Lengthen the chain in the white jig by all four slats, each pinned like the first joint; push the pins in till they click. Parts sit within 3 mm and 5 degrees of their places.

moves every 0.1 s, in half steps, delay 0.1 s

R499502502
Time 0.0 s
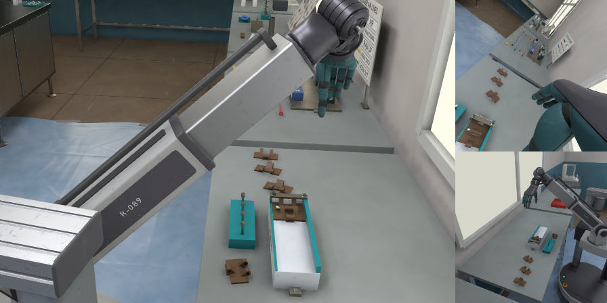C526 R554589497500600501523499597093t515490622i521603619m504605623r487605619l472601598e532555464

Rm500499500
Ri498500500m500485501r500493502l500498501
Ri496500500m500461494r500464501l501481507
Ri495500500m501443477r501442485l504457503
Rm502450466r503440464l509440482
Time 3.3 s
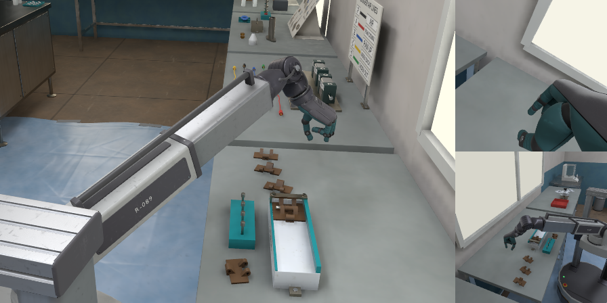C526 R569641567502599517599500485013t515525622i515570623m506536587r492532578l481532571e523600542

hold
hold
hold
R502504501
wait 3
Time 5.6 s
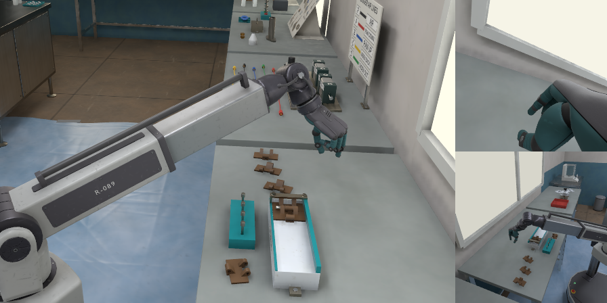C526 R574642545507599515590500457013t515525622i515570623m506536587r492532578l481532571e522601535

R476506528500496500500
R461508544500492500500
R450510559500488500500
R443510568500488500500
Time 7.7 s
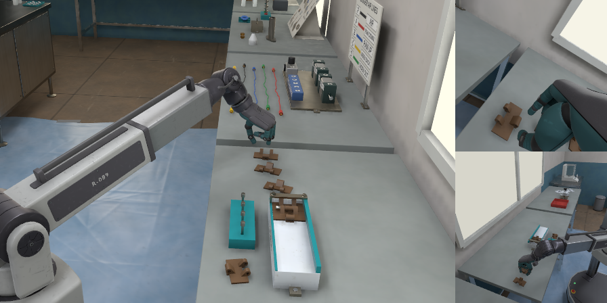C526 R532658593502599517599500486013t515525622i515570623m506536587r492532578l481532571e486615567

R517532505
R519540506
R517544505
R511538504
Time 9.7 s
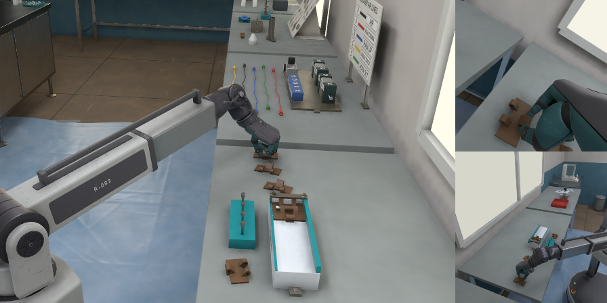C526 R536670595502599517599500486000t515534622i516562622m506533578r492529571l483530562e490626568

R500486500m501499496r500499496
R501466496m501499496r500499496l500501498
R502450482
R503440465m500500497r500500497l501501499
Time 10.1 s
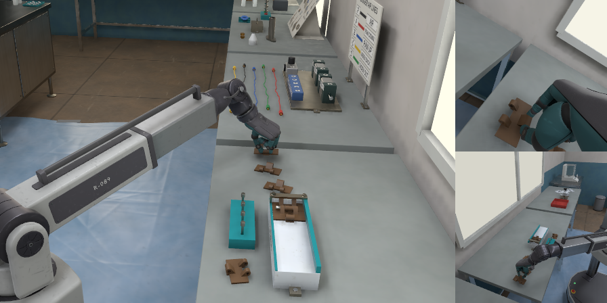C526 R536665594502599517599500486000t515534622i516562622m507532574r492528567l483530558e490622568

R502434446499498502500
R502434427
R505452413499498502500m500501498r499501497
R504468403
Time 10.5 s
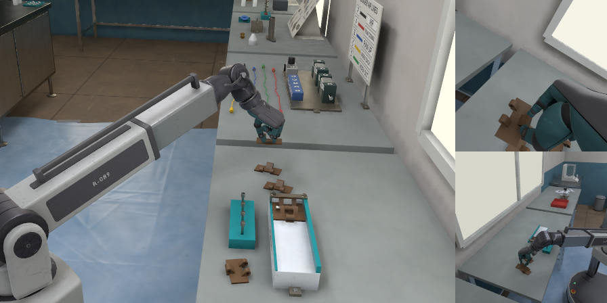C526 R537650580502599517599501487000t515534622i516562622m507532571r492528565l483531557e490610557

R505482399500498500500
R506494397500498500500
R506500397499498502500
R504502394499498502500
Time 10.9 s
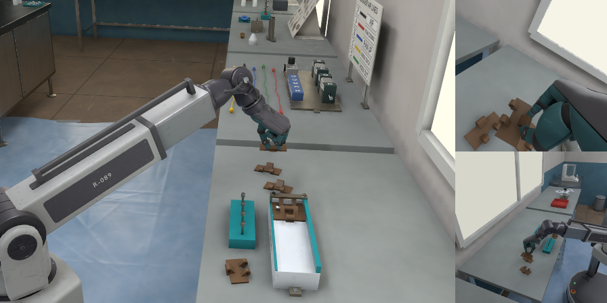C526 R538646558501598517599501489000t515534622i516562622m507533570r492529564l483531557e490606537

R504502394499498502500
R504502396499498502500
R506502397499498502500
R506502395499498502500
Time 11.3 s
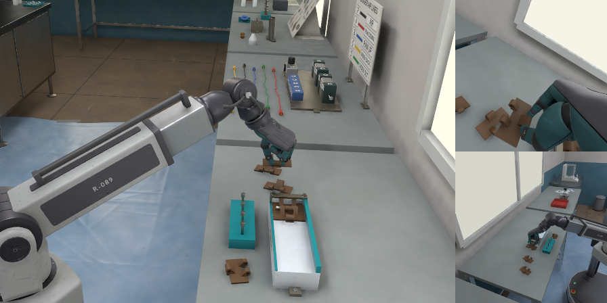C526 R539646534499598518600502491000t515534622i516562622m507533570r492529564l483531557e490606516

R504502394
R504502396500498500500
R506502395500498500500
R506502395497498501500
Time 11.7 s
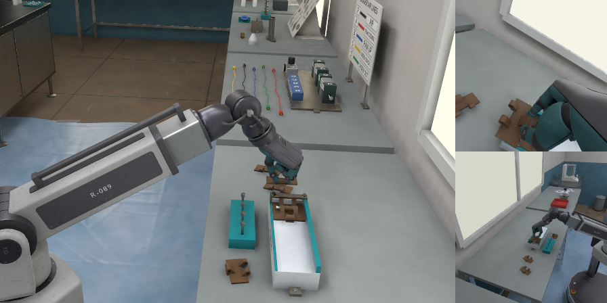C526 R540646511499598519600503493000t515534622i516562622m507533570r492529564l483531557e490607496

R504502396497498501500
R504504396499498502500
R506508401499498502500
R505514418
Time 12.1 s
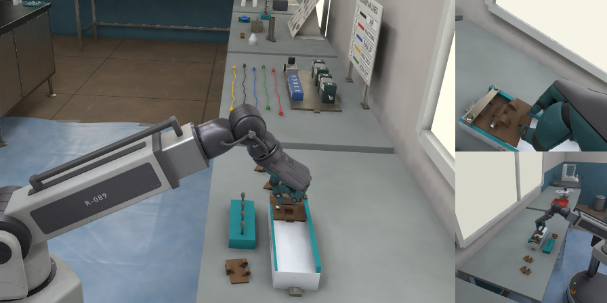C526 R540646487497598519600504494000t515534622i516562622m507533570r492529564l483531557e491607476

R504526455500498500500
R502532494
R501522509
hold
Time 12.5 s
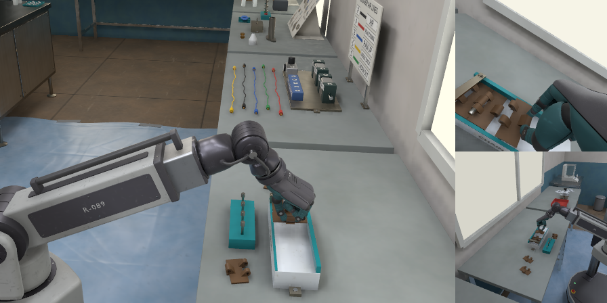C526 R541651480497598519600504496000t515534622i516562622m507533570r492529564l483531557e491611467

hold
hold
R502514501501502503500
R504524499
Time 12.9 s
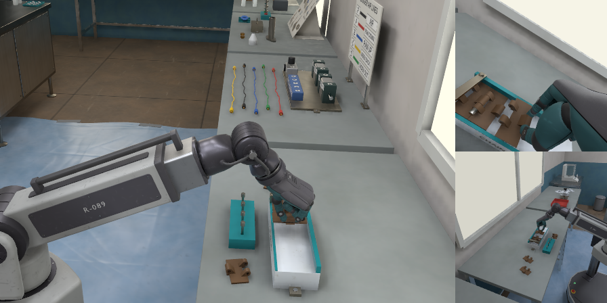C526 R541652480497598519600504495000t515534622i516562622m507533570r492529564l483531557e491611467

R504522499502502501500
R504516501t503516494i502487497
R506514502
R508510502
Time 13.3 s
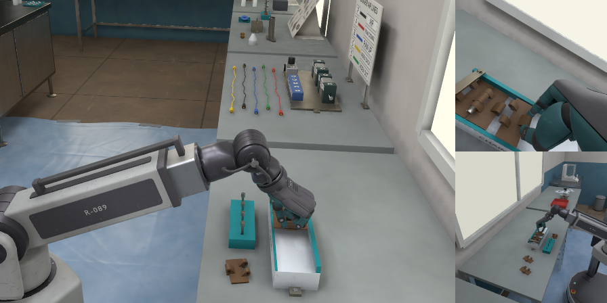C526 R542656480496598520600505494000t515534622i516561622m507533570r492529564l483531557e492614467

R506510502
R501510503
R501510503
R501510503
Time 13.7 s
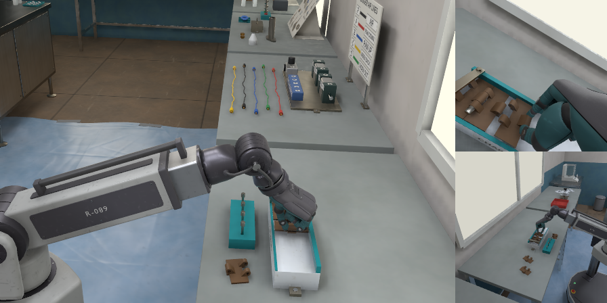C526 R543658480496598520600505494000t516533622i516561622m507533570r492529564l483531557e493616467

R499508504
R498506508
R499504510
R500504513
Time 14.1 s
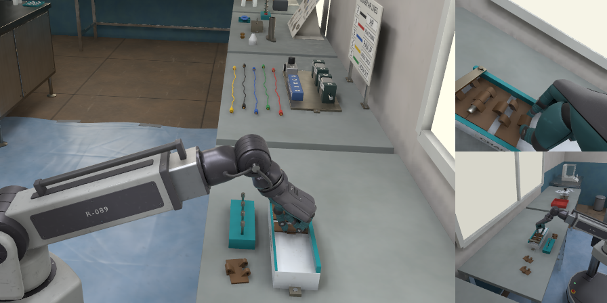C526 R543659481496598520600505494000t516534622i516561622m507533570r492529564l483531557e493617468

R500502515
R500502513
R501502511
R501502509
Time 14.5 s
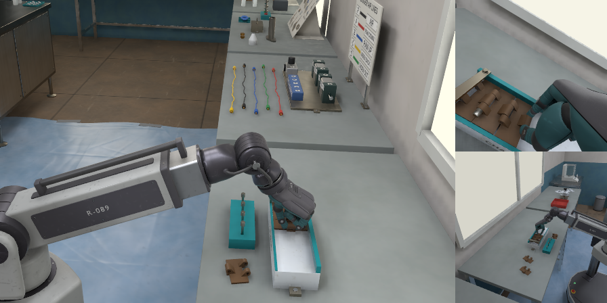C526 R543659483496598520600505494000t516534622i516561622m507533570r492529564l483531557e493617470

hold
hold
R499504502t503513496i501491498r500500499
Rt501504499i500497500l500500501
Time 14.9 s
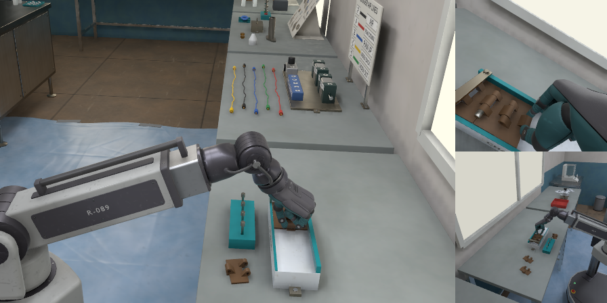C526 R543659484496598520600505494000t515534622i516561622m507533570r492529564l483531557e493617470

Rt500499500i500501500r499500500l499500500
Rr499500500l501500500
Rt500499500r500500499l501500500
R499498502t500499500i500501500r501500500l501500500
R501484504499498502500t501497499i500502500
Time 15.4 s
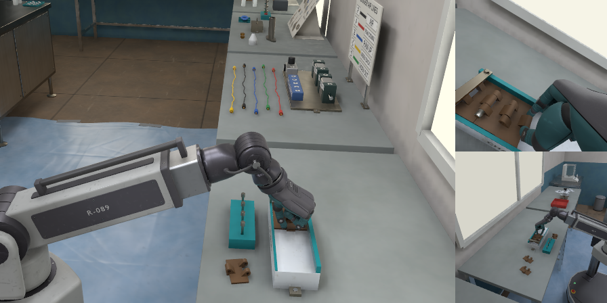C526 R543659484496598520600505494001t515532622i516564622m507533570r492529565l483531556e493617470

R501468509497494501500t500493500i499506501m500500504r500500503l500500502
R500462519495482503500t500494500i499507501m500501505r499499505l500500508
R501468530492470504500i500504500m499502511r499501509l500500506
R503478543491458503500i500501500m499501506l500501509
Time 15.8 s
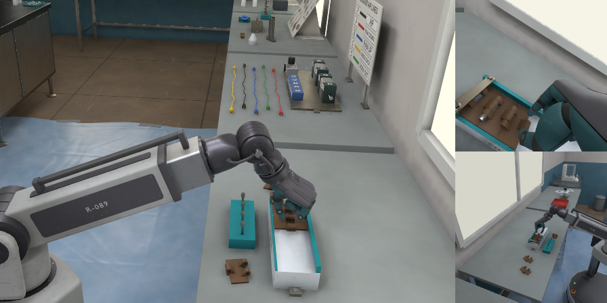C526 R542653486494598518600506501010t515526622i515569623m507533573r492528567l483531559e494611471

R504488554489452503500m499501504l500501505
R504496560489448501500m500501503r500501503l499501504
R503500564491446501500r500501503l500501502
R503502564492446499500m500501503l500501502
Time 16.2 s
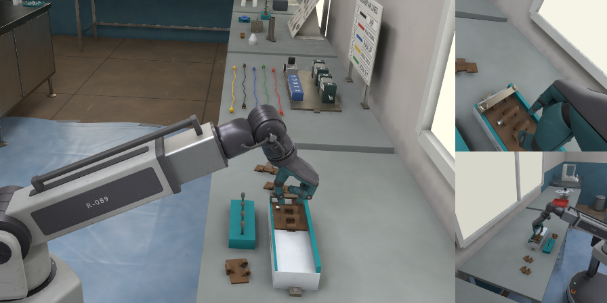C526 R543649497488599506593509534012t515525622i515570623m506534580r492530575l482531567e501606478

R503502564492448498500m500501503r500501502l500501503
R501502563494448498500m500501503
R501504563495446496500m500501503
R501504563496446492500
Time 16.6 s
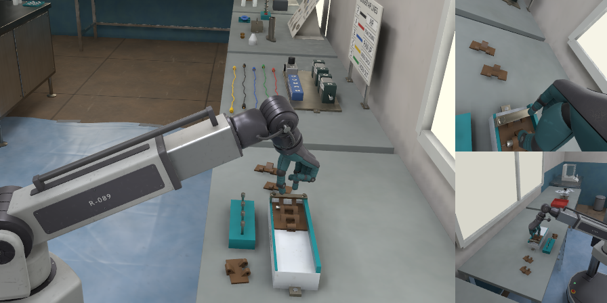C526 R543649510489599494572512568013t515525622i515570623m507536584r492531578l482533570e508605487

R498502565499448491500m500500502
R498502566500448487500
R496502566504450482500
R495504568505452478500
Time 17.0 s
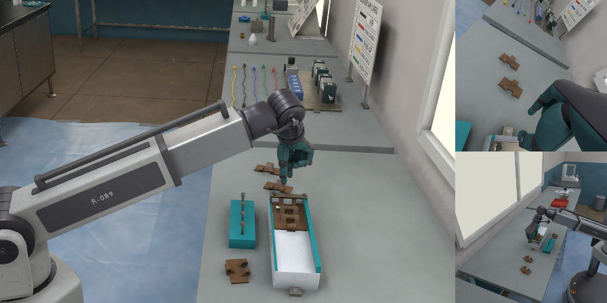C526 R544649524500599489540510591013t515525622i515570623m507536587r492531578l482533570e513605497

R495504568506452475500
R493504569507452473500
R492502571509454473500
R491504573507452477500
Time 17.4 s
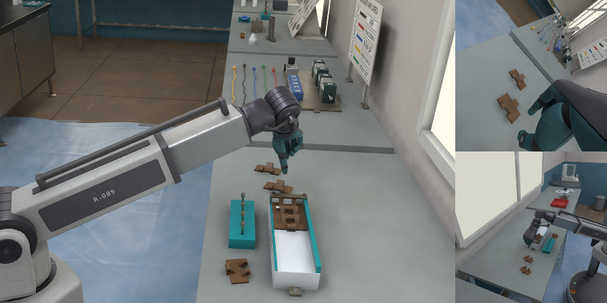C526 R543649539522598496506502600013t515525622i515570623m507536587r492531578l482533570e512607505

R492504571504450480500
R493504569502448486500
R491502567501448492500
R492502565499446496500
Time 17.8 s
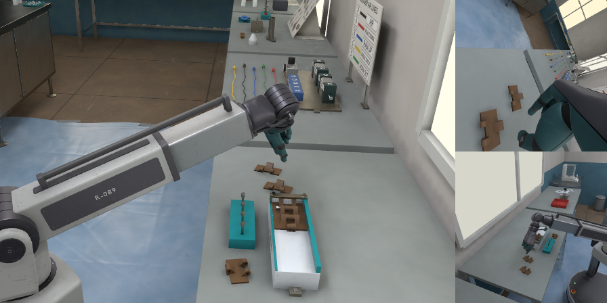C526 R542649556535593510468501595013t515525622i515570623m507536587r492531578l482533570e514608516

R493502563498446499500
R494506557499446502500
R494510553499446502500
R496522547501446503500
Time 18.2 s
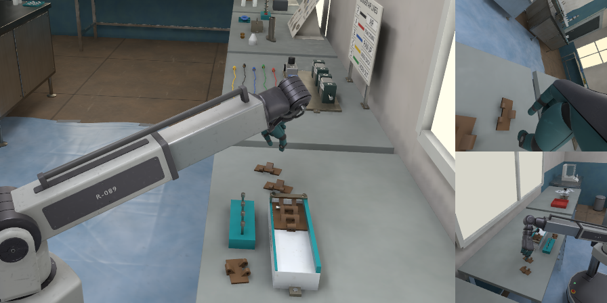C526 R540649570530593523433503575013t515525622i515570623m507536587r492531578l482533570e524608529

R499534535506450502500
R501540530508456501500
R501540523508464501500
R501538515506478500500
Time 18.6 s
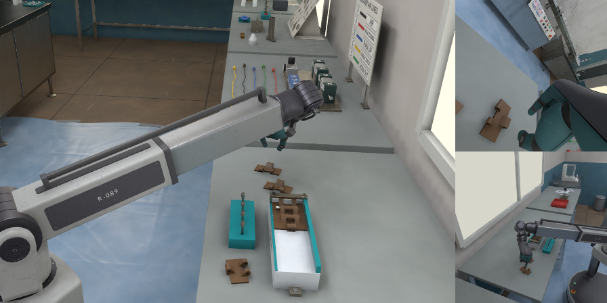C526 R539656579518592535410501544013t515525622i515570623m507536587r492531578l482533570e534613540

R502538507503490499500
R499524502500496500500
R500510500
hold
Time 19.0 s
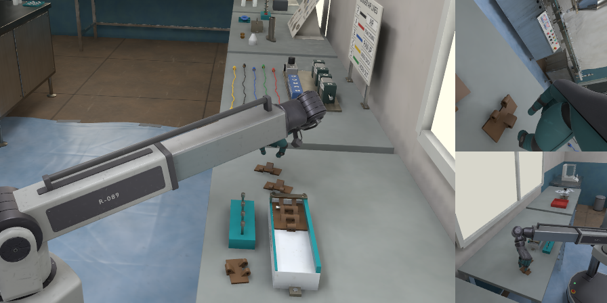C526 R539662581514591540406500534013t515525622i515570623m507536587r492531578l482533570e537620543

hold
R501512498
R501522496500502500500
R501526498
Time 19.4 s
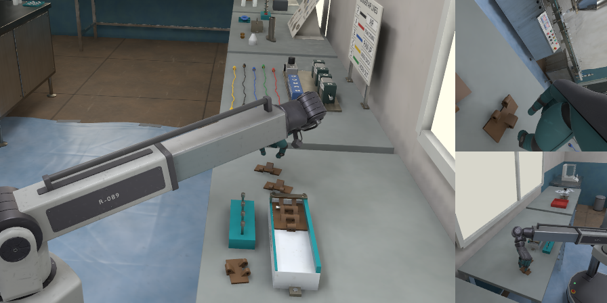C526 R539663581514591540406500534013t515525622i515570623m507536587r492531578l482533570e537621543

R501528498
R502526501
R502522501t500502500i500498500
R500514500t500505500i500495499
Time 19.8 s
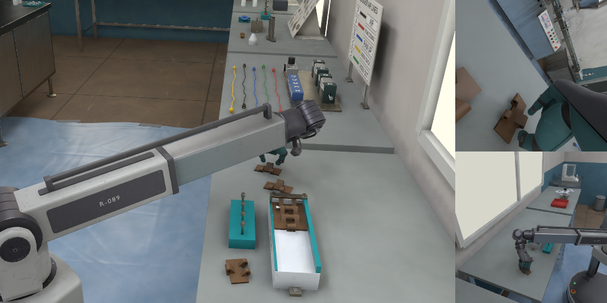C526 R539669580514591540406500535013t515525622i515570623m507536587r492531578l482533570e537625542

R500508500i500494499
Rt500504500
Rt500504500i500501500
Rt500504500
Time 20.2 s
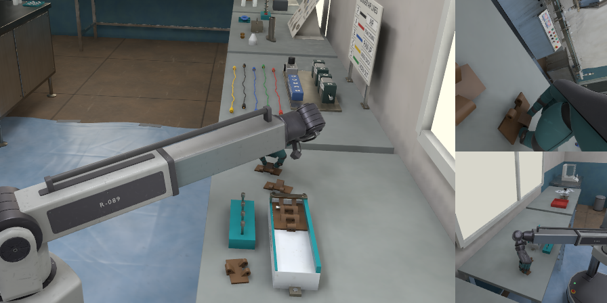C526 R539670580515591540406500535006t515530622i515564622m507536587r492531578l482533570e537627542

Rt500504500
Rt500504500
Rt500504500
Rt500504500i500505501
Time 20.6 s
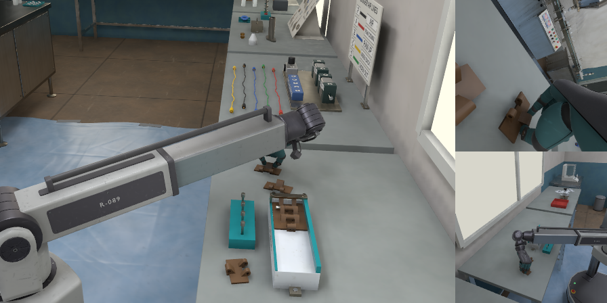C526 R539670580515591540406500535002t515534622i515567622m507536587r492531578l482533570e537627542

Rt500504498i500499500m500500499r500500499
Rt501507497i501493499m500498496r500499496l501499497
Rt501507498
Rm500498496r500499496l502499496
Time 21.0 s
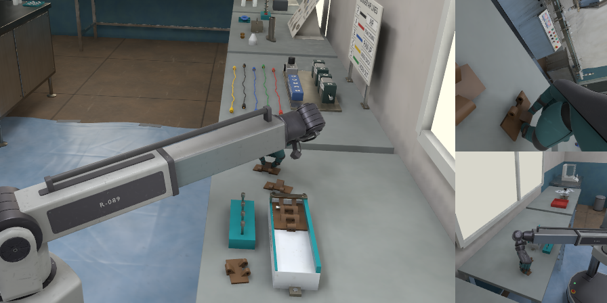C526 R539670580515591540406500535000t515537621i515568623m507536586r492531577l482532569e537627542

Rt501507498m500498496r500499496l501499496
R500500500m500498496r500499496
R500484500m500499496r500499496l501499496
R498468499500502500500m500499496r500499496l501500496
